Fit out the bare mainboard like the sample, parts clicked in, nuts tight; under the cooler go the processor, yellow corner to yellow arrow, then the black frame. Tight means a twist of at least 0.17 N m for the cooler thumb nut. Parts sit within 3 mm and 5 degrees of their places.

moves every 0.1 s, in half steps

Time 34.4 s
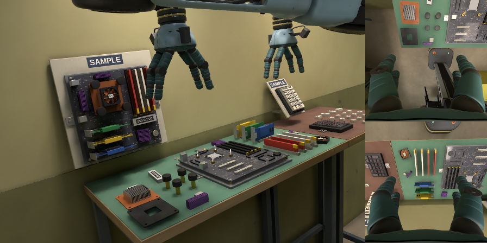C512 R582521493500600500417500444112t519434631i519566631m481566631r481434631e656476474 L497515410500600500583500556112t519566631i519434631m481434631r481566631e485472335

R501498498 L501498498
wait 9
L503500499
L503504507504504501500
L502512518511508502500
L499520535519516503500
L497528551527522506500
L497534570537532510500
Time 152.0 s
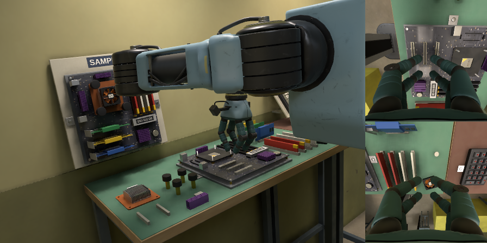C512 R603554505500600500582500557016t519484631i519516631m481516631r481483631e675502479 L529565446492600495443499582015t519515631i519485631m481485631r481515631e476504403

L399498379489502512500
L399506379489500512500
L399514379489502512500
L400522380489500512500
L404528385489502512500
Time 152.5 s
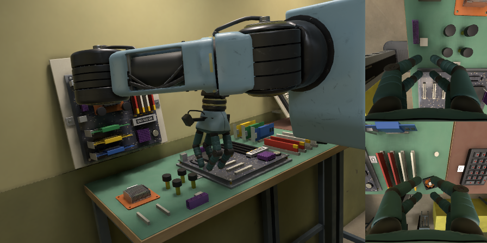C512 R603554505500600500582500557016t519484631i519516631m481516631r481483631e675502479 L509566423484598490444499583015t519515631i519485631m481485631r481515631e465503378

L412530395489500512500
L426530410492502512500
L445524433494500508500
L464520453
L479512474498500503500
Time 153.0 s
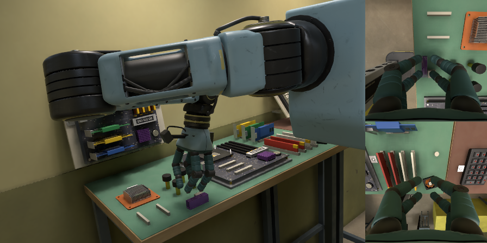C512 R603554505500600500582500557016t519484631i519516631m481516631r481483631e674502479 L497572409479597486444500583015t519515631i519485631m481485631r481515631e462505357

L490508486
hold
hold
hold
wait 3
L501502498t500505500i500495500m500495500r500505500
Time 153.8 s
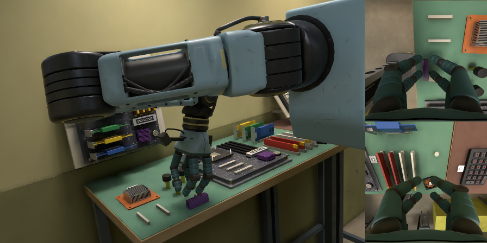C512 R603554505500600500582500557016t519484631i519516631m481516631r481483631e674502479 L496572408478597486444500583015t519515631i519485631m481485631r481515631e463506355

L502506497
L504514498
L505520496
L504524498m500499500
L502524497500498500500
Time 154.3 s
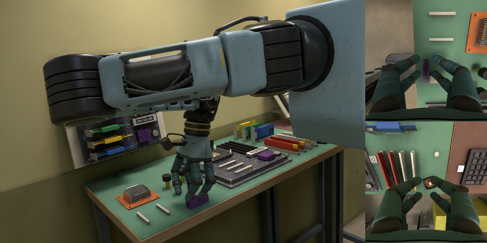C512 R603554505500600500582500557016t519484631i519516631m481516631r481483631e674502479 L496576408478597486444500583024t519520631i519480631m481480631r481520631e463507356

L501520498
L501514498
L501506498500500500500
hold
hold
Lt500495500i500504500m500505500r500495500
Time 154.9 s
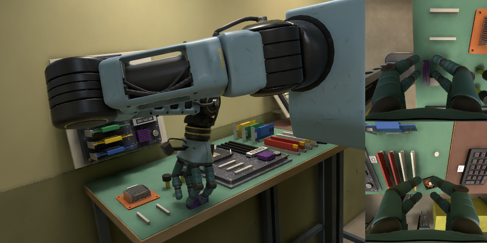C512 R603554505500600500582500557016t519484631i519516631m481516631r481483631e674502479 L496578408479597485444500583024t519520631i519480631m481480631r481520631e463508357

hold
Lt500495500i500504500
Lt500498499i500503499m500503499r500497499
Lt500492497i500513496m500513495r500487495
L501496498t500497499i500504499m500504499r500496499
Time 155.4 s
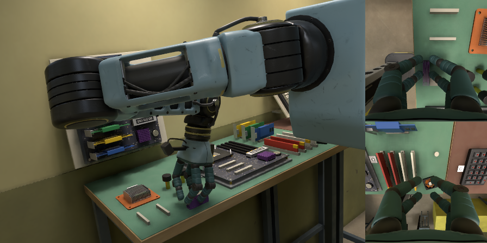C512 R603554505500600500582500557016t519484631i519516631m481516631r481483631e674502479 L496578408479597485444500583007t519511629i519489629m481487630r481513630e463508357

L501488498t500493497i500510496m500512495r500488495
L502478504500504500500t500504502i500495502m500498501r500501501
L501468513501510498500r500502501
L503460531501524496500
L504456551500540493500m500499501r500501501e498476535
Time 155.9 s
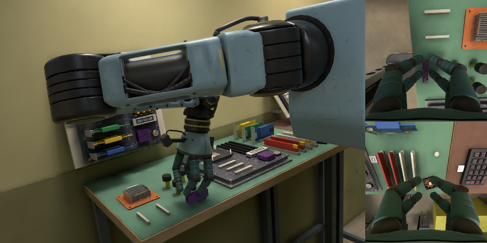C512 R603554505500600500582500557016t519484631i519516631m481516631r481483631e674502479 L497573410479597487450501587012t519514631i519486630m481485631r481515631e463506357

L506454579501560491500e497474554
L507456602501578491500m500501500e501474569
L509462621503592492500r500499500e506478579
L509468631505600493500e509484582
L509478638505606496500e514486582
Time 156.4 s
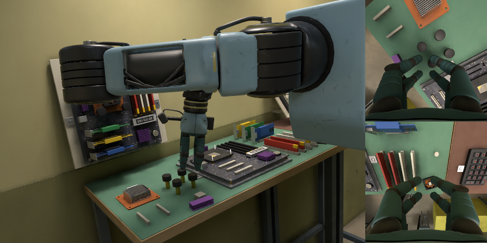C512 R603554505500600500582500557016t519484631i519516631m481516631r481483631e674502479 L498565432481598499503502600013t519514631i519486631m481485631r481515632e463502370

L509486638507608497500e518492580
L509496638506608502500e522496581
L509502635508604506500e522502574
L507514619509594508500e524508568
L506522604509580508500e522512556
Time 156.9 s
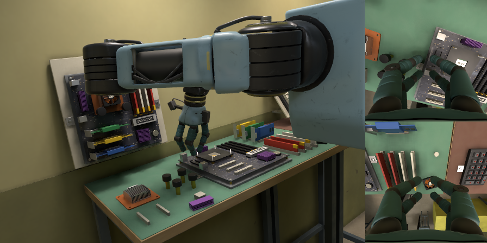C512 R603554505500600500582500557016t519484631i519516631m481516631r481483631e675502479 L500565459484598514567500574013t519514631i519486631m481486631r481515632e467501386

L505530574507560507500e518514541
L502530550507540505500e514516529
L501526527505522503500e507512515
L499518512
hold
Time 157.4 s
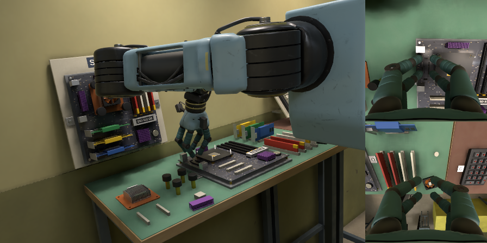C512 R603554505500600500582500557016t519484631i519516631m481516631r481483631e675502479 L501570468485597521582501557013t519514631i519486631m481486631r481515632e470503392

hold
hold
L499500497500502500500
hold
hold
hold
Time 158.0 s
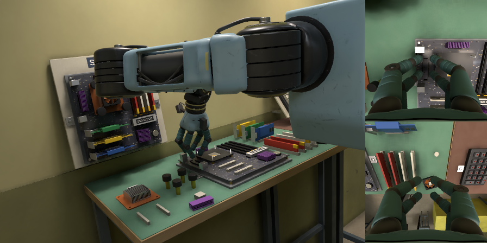C512 R603554505500600500582500557016t519484631i519516631m481516631r481483631e675502479 L501571468485597521583501556013t519514631i519486631m481486631r481515632e470503392

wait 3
L498500496
hold
hold
L499498497
hold
hold
L499494497t500512500i500488501m500488500r500512500
L500488493t500524500i500476501m500476500r500524500
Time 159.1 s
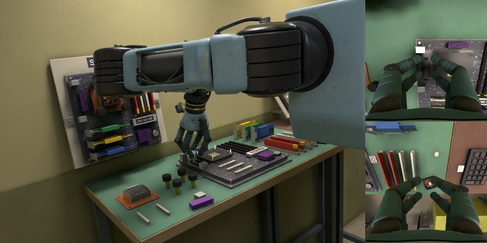C512 R603554505500600500582500557016t519484631i519516631m481516631r481483631e675502479 L501570468485597521583501556024t519520631i519481631m481481631r481519632e470503392

L501482481498500499500t500525500i500474500m500474500r500526499
L501476467495502497500
L503474443490502493500
L505474423486504493500
L506478400482506490500
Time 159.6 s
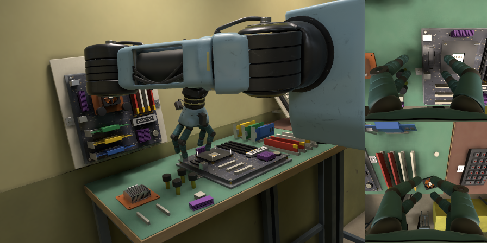C512 R603554505500600500582500557016t519484631i519516631m481516631r481483631e675502479 L501566459488598516584501555067t519541631i519459631m481459631r481542631e467501387

L506484385481506489500
L506492375479508488500
L508498372477508487500
L507504371477508487500
L508512372476508486500
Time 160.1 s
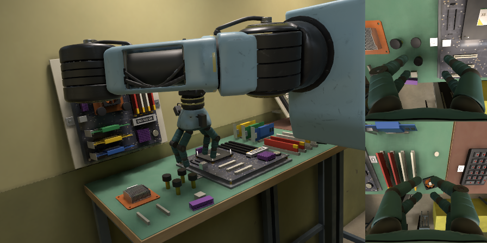C512 R603554505500600500582500557016t519484631i519516631m481516631r481483631e675502479 L502565435497600504586501550067t519541631i519458631m481458631r481542631e463501371

L508518372476508486500e496508414
L509524375476508486500e501508418
L508528379477508487500e504508417
L509532389481506489500
L506530407484506491500
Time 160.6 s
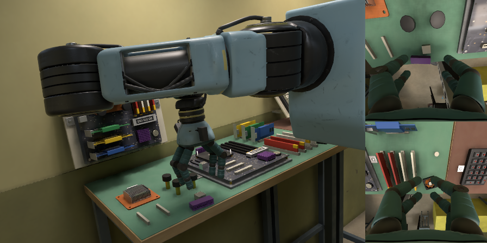C512 R603554505500600500582500557016t519484631i519516631m481516631r481483631e675502479 L504570412505599490589500546067t519541631i519458631m481458631r481542631e463503354

L506528429486504493500
L503522453
L502516472
hold
hold
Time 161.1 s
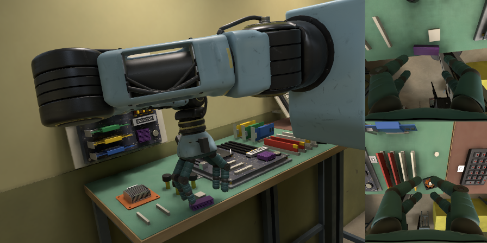C512 R603554505500600500582500557016t519484631i519516631m481516631r481483631e674502479 L504573404507599485590500544067t519541631i519458631m481458631r481542631e464505347

hold
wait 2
L500504500
L500510500
L500520500
L500528500501502498500
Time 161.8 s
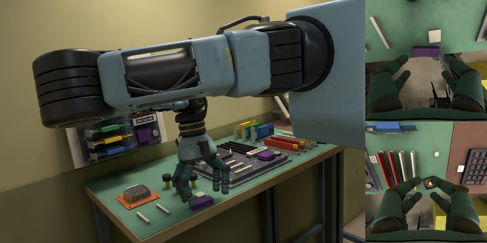C512 R603554505500600500582500557016t519484631i519516631m481516631r481483631e674502479 L504575404507599484590500544067t519541631i519458631m481458631r481542631e464505347

L500530500
L500530500
L500522500500500500500
L501516498
hold
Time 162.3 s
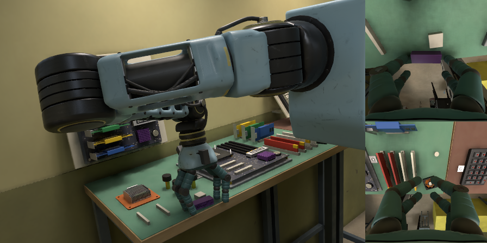C512 R603554505500600500582500557016t519484631i519516631m481516631r481483631e674502479 L504580404508598484590500544067t519541631i519458631m481458631r481542631e464507348

hold
hold
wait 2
Lt500494500i500506500m500505500r500493500
Lt500499500i500503500m500502500r500497500
Lt500495500i500508500m500508500r500492500
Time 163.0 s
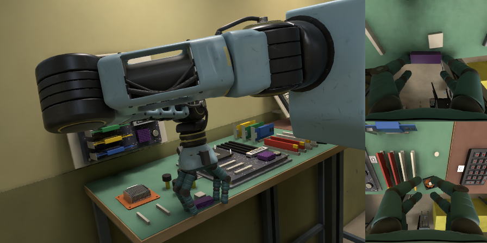C512 R603554505500600500582500557016t519484631i519516631m481516631r481483631e674502479 L504581404508598484590500544062t519539631i519461631m481461631r481539631e464507348

Lt500491499i500514499m500514499r500486499
Lt500488499i500517498m500517498r500483498
Lt500488498i500516497m500515497r500484497
Lt500487498i500518497m500512497r500488498
Lm500508498
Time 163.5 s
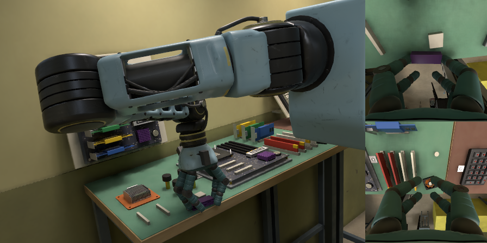C512 R603554505500600500582500557016t519484631i519516631m481516631r481483631e674502479 L504581404508598484590500544051t519533631i519467631m481480629r481519628e464507348

Lt500490499i500515498m500501500r500499500
Lt500493499i500512498m500496501r500504501
Lt500494500i500510499m500493502r500507502
Lt500495500i500508499m500493502r500507502
Li500507499m500494501r500506501
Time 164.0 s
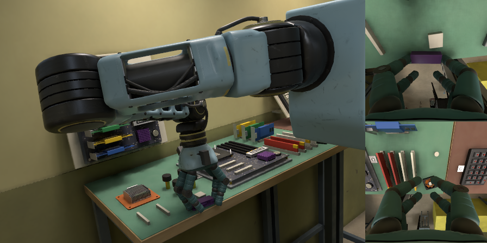C512 R603554505500600500582500557016t519484631i519516631m481516631r481483631e674502479 L504581404508598484590500544052t519534631i519466631m481476630r481524630e464507348

L499498497t500496500i500506500m500495501r500505501
L499496497m500496501
L499490497t500494499i500510499m500501500r500499500
L501484498t500491498i500516497m500507498r500493498
L498478499501496498500t500490498i500517497m500509498r500491498
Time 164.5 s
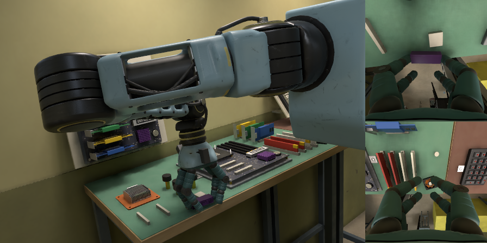C512 R603554505500600500582500557016t519484631i519516631m481516631r481483631e674502479 L504579404508598484590500544051t519533631i519466631m481476630r481524630e464507348

L494474498504490498500i500515498m500506499r500494499
L488474496507478493500t500493499i500512498m500499500r500501500
L482478497510468490500t500495500i500510499m500496501r500505501
L476482496513458485500t500496500i500508499m500494501r500506501
L471486497514450480500i500507499m500494501r500505501
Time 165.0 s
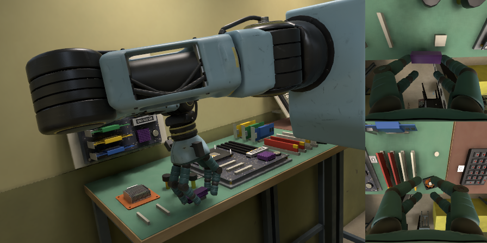C512 R603554505500600500582500557016t519484631i519516631m481516631r481483631e674502479 L501575404516598492580491559052t519534631i519466631m481475630r481524630e466505340

L469488496513446477500t500496500r500504501
L467490494513444475500t500495499i500508499m500498500r500501500
L467490494509444472500t500492499i500513498m500504499r500496499
L467490494509444470500t500489498i500517497m500509498r500492498
L469492496507446468500i500518496r500492498
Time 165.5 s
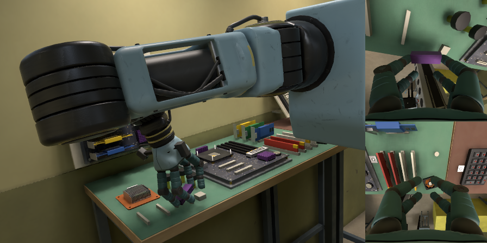C512 R603554505500600500582500557016t519484631i519516631m481516631r481483631e674502479 L495573404534594509549474583051t519533631i519466631m481477629r481522629e472505325

L468492497506446467500t500491498i500515497m500504499r500496499
L466494496502448465500t500493499i500512498m500498501r500502501
L466494496502448462500t500494500i500510499m500495502r500505502e524504473
L467496494500450461500t500495500i500508499m500494502r500507502e518508481
L468496497498450460500t500496500i500507499m500494501r500506501
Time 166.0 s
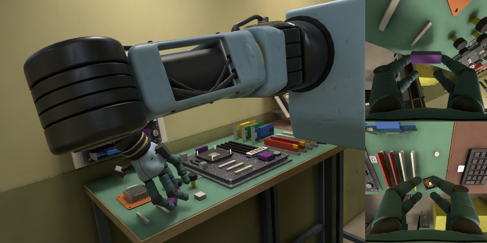C512 R603554505500600500582500557016t519484631i519516631m481516631r481483631e674502479 L489571404550583525510466593052t519534631i519466631m481475631r481524630e477505318

L469498496495452458500i500506499m500495500
L469502496494454457500m500496500r500503500
L469504496493456454500t500495499i500509499m500501500r500499500
L468504497491458453500t500491499i500515498m500507499r500494499
L468504497490460452500t500488498i500519496m500511497r500489497
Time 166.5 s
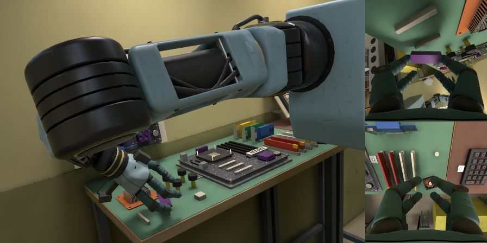C512 R603554505500600500582500557016t519484631i519516631m481516631r481483631e674502479 L483571404564566539471474592051t519533631i519466631m481475630r481524630e478506318

L469504496488464450500m500509498r500491498
L471506497488466450500t500491499i500514498m500502500r500498500
L472508498489470453500t500493499i500511498m500496501r500504501
L477510499490474459500t500494500i500509499m500493502r500507502
L482512497493482468500t500495499i500508499m500493501r500507501
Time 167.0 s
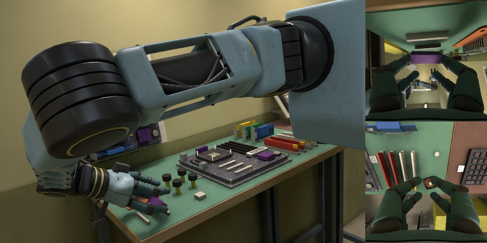C512 R602554505500600500582500557016t519484631i519516631m481516631r481483631e674502479 L477573404573548549446495584052t519534631i519466631m481477630r481523630e475506322

L489510498495488479500t500496499i500507499m500494501r500506501
L495510497496494488500i500506499
Li500507499m500498500r500502500
Lt500492499i500513498m500504499r500496499
Lt500489499i500519497m500510498r500490498
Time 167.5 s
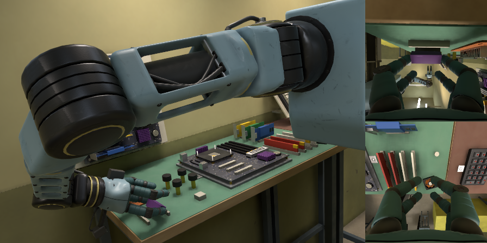C512 R603554505500600500582500557016t519484631i519516631m481516631r481483631e674502479 L476574403574543551443501582052t519533631i519466631m481474630r481525630e473507325

L503500499t500488498i500520496m500511497r500489497
Lt500489499i500518497m500507499r500493499
Lt500492499i500514498m500499501r500501501
Lt500494499i500511498m500494501r500506501
Lt500495500i500509499m500492502r500508502
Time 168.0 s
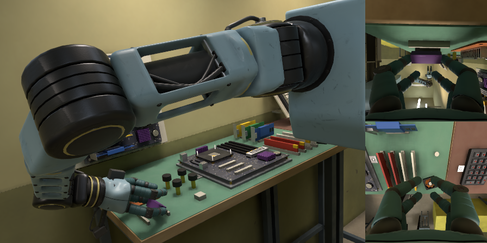C512 R603554505500600500582500557016t519484631i519516631m481516631r481483631e674502479 L476574404574543551443501582051t519534631i519466631m481479629r481521629e473507325

Li500508499m500493501r500507501
Lt500496500i500507499m500494501r500506501
Li500506499
Lt500494499i500508499m500499500r500501500
Lt500491499i500514498m500505499r500495499
L502498501t500488498i500519497m500511498r500490498
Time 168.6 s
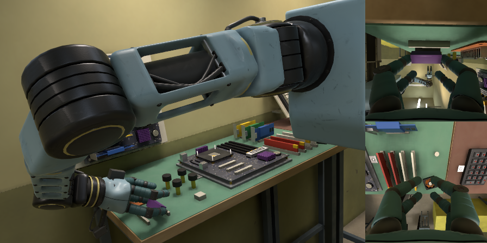C512 R602554505500600500582500557016t519484631i519516631m481516631r481483631e674502479 L476574404574543551443501582052t519534631i519466631m481473630r481526630e473507325

Li500519496
Lt500491498i500515497m500504499r500496499
L503498499t500493499i500512498m500497501r500503501
Lt500494499i500510498m500493501r500506501
Lt500495500i500508499m500493502r500507502
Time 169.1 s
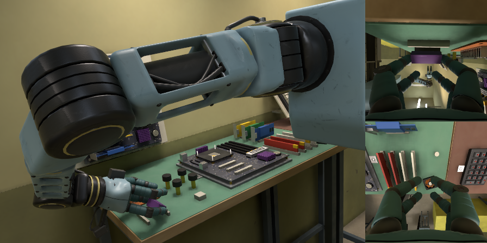C512 R602554505500600500582500557016t519484631i519516631m481516631r481483631e674502479 L477574404574543551443501582051t519534631i519466631m481478630r481521629e473507325

L501500498t500496500i500507499m500493501r500506501
L501502498i500506499r500505501
L501506498
L501510498t500493499i500511499m500502500r500498500
L501512498t500490498i500516497m500508498r500492498
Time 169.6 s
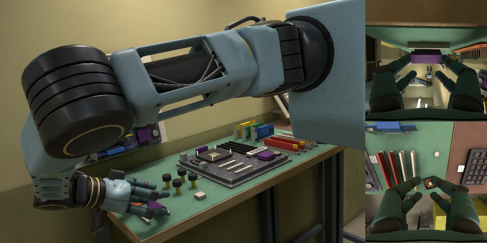C512 R603554505500600500582500557016t519484631i519516631m481516631r481483631e674502479 L476575404574543551443500582052t519534631i519466631m481472631r481527631e473507325

L501510498t500488497i500519496m500511497r500489497
L501508498t500490498i500517497m500507498r500493498
Lt500493499i500513498m500500501r500499500
Lt500494500i500511499m500495502r500505502
Lt500495500i500509499m500493502r500507502
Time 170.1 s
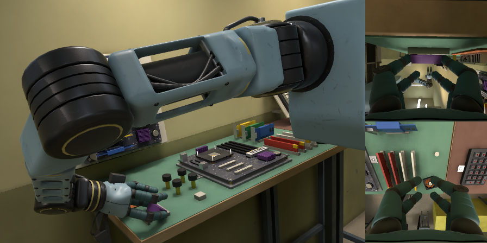C512 R602554505500600500582500557016t519484631i519516631m481516631r481483631e674502479 L476577404574543551443501582051t519533631i519466631m481479630r481520629e472507326

Lt500496500i500508499m500494501r500507501
Li500507499m500495501r500505501
Li500506499m500496500r500504500
Lt500498500i500503500m500499500r500501500
Lt500499500i500501500m500502500r500498500
Lt500502500i500498500m500501500r500499500
